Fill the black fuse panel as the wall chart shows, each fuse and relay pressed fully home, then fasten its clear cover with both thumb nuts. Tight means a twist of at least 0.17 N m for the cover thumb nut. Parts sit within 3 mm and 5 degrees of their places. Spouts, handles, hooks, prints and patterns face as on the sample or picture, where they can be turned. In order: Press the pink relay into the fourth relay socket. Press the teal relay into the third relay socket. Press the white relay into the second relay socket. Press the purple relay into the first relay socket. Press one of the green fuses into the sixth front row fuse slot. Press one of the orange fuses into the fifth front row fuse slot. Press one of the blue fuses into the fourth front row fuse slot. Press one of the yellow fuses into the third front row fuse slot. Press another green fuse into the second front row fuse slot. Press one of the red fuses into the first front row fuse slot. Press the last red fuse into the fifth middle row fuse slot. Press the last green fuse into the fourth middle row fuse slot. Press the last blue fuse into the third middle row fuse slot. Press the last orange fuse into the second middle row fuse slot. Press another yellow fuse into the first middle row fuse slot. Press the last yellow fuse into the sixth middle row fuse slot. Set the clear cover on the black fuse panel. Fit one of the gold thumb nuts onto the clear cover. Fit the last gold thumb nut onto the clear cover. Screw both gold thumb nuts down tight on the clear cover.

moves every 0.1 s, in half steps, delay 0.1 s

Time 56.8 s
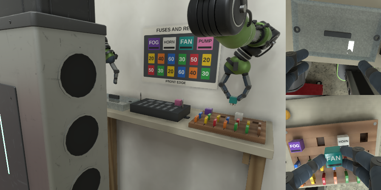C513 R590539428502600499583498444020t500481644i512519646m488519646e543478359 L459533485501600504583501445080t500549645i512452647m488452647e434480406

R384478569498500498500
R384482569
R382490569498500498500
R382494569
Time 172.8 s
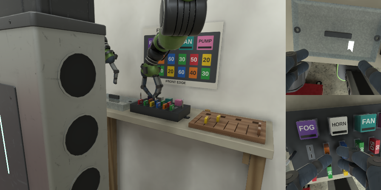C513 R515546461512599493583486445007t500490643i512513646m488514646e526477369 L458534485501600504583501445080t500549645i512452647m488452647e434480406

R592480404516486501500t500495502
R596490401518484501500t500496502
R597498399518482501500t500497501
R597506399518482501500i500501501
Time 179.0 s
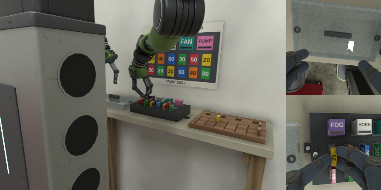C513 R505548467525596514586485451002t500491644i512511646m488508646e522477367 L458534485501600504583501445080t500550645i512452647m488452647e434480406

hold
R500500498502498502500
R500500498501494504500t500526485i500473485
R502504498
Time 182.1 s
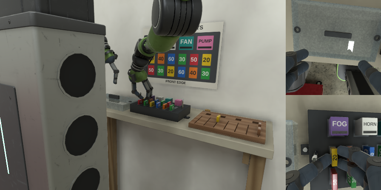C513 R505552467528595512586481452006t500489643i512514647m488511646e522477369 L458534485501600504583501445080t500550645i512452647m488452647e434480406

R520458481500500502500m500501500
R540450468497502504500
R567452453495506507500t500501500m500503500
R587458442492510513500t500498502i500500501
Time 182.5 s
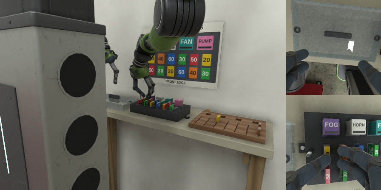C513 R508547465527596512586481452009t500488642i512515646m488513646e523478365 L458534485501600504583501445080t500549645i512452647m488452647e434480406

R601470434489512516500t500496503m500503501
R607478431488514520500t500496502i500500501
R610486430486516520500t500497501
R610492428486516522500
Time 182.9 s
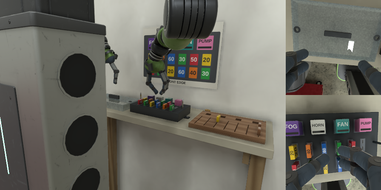C513 R524541454519598505584487448013t500485645i512516647m488516647e527479356 L459533485501600504583501445080t500549645i512452647m488452647e434480406

R610496430484516522500
R610502428484516522500
R610506430486518522500
R610512430486518522500
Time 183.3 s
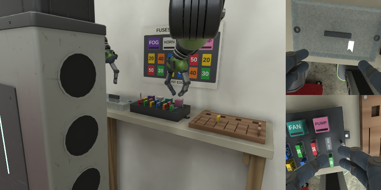C513 R542540442505600495580493441015t500484645i512516647m488516647e529480352 L459533485501600504583501445080t500549645i512452647m488452647e434480406

R608518430486516520500
R607524432486514520500
R603534433487512518500
R596542438489512514500
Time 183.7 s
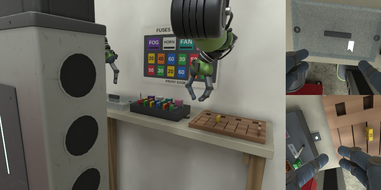C513 R561543430491599488574498433015t500484645i512516647m488516647e532480353 L459533485501600504583501445080t500549645i512452647m488452647e434480406

R578552449492508509500
R556556461495504505500
R530552477
R514540488
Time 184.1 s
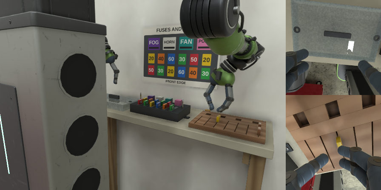C513 R575551421483597484571501429015t500484645i512516647m488516647e539479357 L459533485501600504583501445080t500549645i512452647m488452647e434480406

R503524494
hold
hold
hold
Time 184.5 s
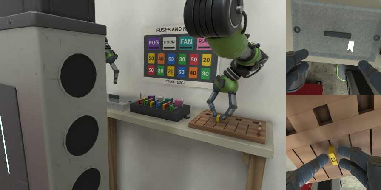C513 R577557420482597483571501429015t500484645i512516647m488516647e540478358 L459533485501600504583501445080t500549645i512452647m488452647e434480406

hold
hold
R498500500
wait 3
R500500500t500503501i500495500m500495500
Rt500504501i500494500m500494500
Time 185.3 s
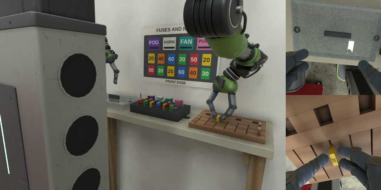C513 R577557420483597483571500429015t500484645i512516647m488516647e540478358 L459533485501600504583501445080t500550645i512452647m488452647e434480406

Rt500505500i500494500m500494500
R498500498t500506500i500494500m500494500
R498500498t500501499i500494499m500499499
Rt500507497i500494498m500493497
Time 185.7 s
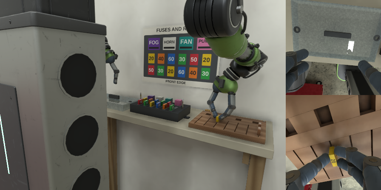C513 R577557420483597483571500429007t500487646i512510647m488512648e541478358 L459533485501600504583501445080t500549645i512452647m488452647e434480406

Rt500520490i500486493m500483492
R498498498t500530481i500478487m500475487
R498486498t500532479i500475485m500472485
R498470500t500530480
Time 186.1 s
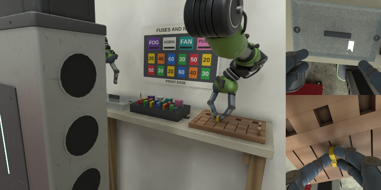C513 R577557420483597483571500429003t500490645i512508647m488511647e540478358 L459533485501600504583501445080t500549645i512452647m488452647e434480406

R491448505502498498500t500530481
R482432509507494495500
R474434510514478488500t500529482i500473485
R470444511522462481500
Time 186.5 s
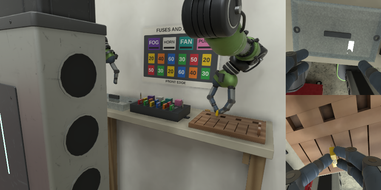C513 R576550421484597484572500430002t500491644i512509647m488511647e538479356 L459533485501600504583501445080t500550645i512452647m488452647e434480406

R465456512527442472500
R465462514531428465500
R463468516527416460500
R463472516519410459500
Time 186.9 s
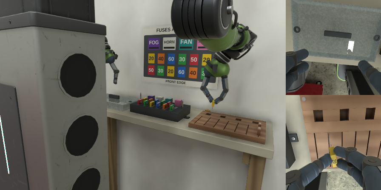C513 R571542423502600497589497454002t500491644i512509647m488511647e531480350 L459533485501600504583501445080t500549645i512452647m488452647e434480406

R463476516512408457500
R463478516503408458500
R465480516497408459500
R465482516493408460500
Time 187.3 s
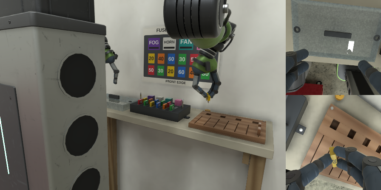C513 R565537427525596513597475505002t500491644i512509647m488511647e527480345 L459533485501600504583501445080t500550645i512452647m488452647e434480406

R467484516491406460500
R467486516491406460500
R467488515489406459500t500528483i500473484m500472484
R465490514491406460500
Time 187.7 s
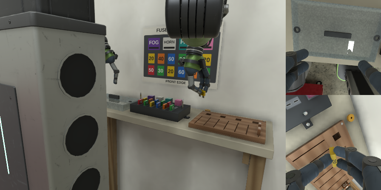C513 R560534430537589526571455555002t500491644i512509647m488511647e526480343 L459534485501600504583501445080t500549645i512452647m488452647e434480406

R467492515491406460500
R467494516490406462500
R467494516488406463500
R467496516486404465500
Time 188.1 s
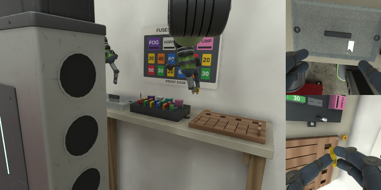C513 R554533434538582543519448583002t500491644i512509647m488511647e526480339 L459533485501600504583501445080t500549645i512452647m488452647e434480406

R469498517481404468500
R468502519476404474500
R466508520467408482500
R463512524459412489500
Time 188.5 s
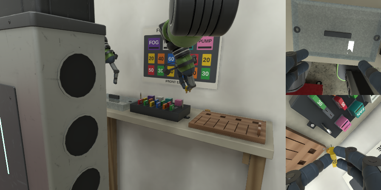C513 R548532437525581553461459582002t500491644i512509647m488511647e527480336 L459533485501600504583501445080t500549645i512452647m488452647e434480406

R465520526454428498500
R465530526455444502500
R468550521465468504500
R475566516477484504500
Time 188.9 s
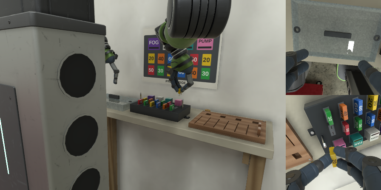C513 R542536442507592538425479563002t500491644i512509647m488511647e527480345 L459533485501600504583501445080t500550645i512452647m488452647e434480407

R486564510t500527484i500472483
R495548505496500501500
R500528500
hold
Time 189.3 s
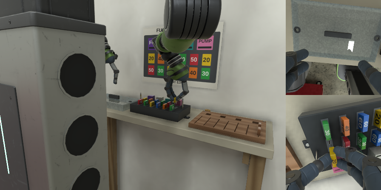C513 R539547444503596529421485560002t500491644i512509647m488511647e526480353 L458534485501600504583501445080t500550645i512452647m488452647e434480406

hold
hold
hold
R500500498499500496500
R498500498495500493500
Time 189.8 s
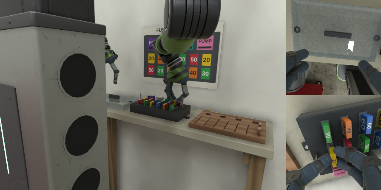C513 R539548444503596528422485560002t500491644i512509647m488511647e526480353 L459534485501600504583501445080t500550645i512452647m488452647e434480406

R498504498
R498508498
R501512496
R500514498
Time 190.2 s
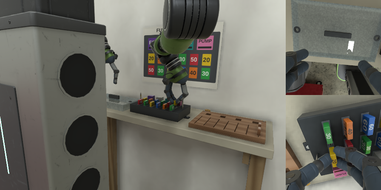C513 R539549444506596526421489561002t500491644i512509647m488511647e526480355 L458534485501600504583501445080t500549645i512452647m488452647e434480406

R500512498
hold
hold
hold
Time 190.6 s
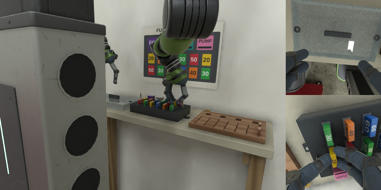C513 R539550444507596527421489561002t500491644i512509647m488511647e526479355 L458533485501600504583501445080t500550645i512452647m488452647e434480406

hold
hold
R500512498505498505500
R502522498508496510500
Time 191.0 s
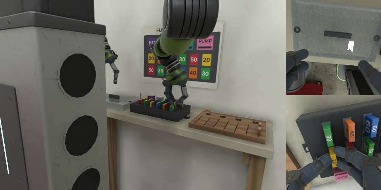C513 R539551444506596526421489561002t500491644i512509646m488511647e526479355 L459534485501600504583501445080t500549645i512452647m488452647e434480406

R502528498
R502530498t500526486i500471483m500471484
R502528498t500528482i500474486m500473486
hold
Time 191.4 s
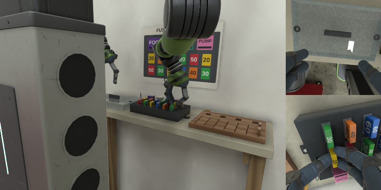C513 R539552444502595530421483559001t500491643i512509646m488511647e526480353 L458533484501600504583501445080t500549645i512452647m488452647e434480407

R500512498
R500502498
hold
R498502498
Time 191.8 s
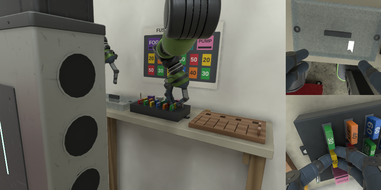C513 R539552444502595530421483559001t500492643i512509646m488511647e526480353 L458534485501600504583501445080t500550645i512452647m488452647e434480407

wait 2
R500500498t500522488i500480490m500479490
Rt500508496i500493497m500492497
Rt500499500i500501500m500501500
R498498498t500498500i500502500m500502500
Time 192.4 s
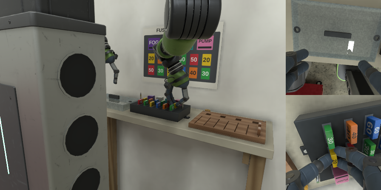C513 R539552444502595530421483559003t500490643i512510647m488512647e526480353 L459533485501600504583501445080t500550645i512452647m488452647e434480406

R497486495t500498500
R497470493
R503444494
R517428497498498500500
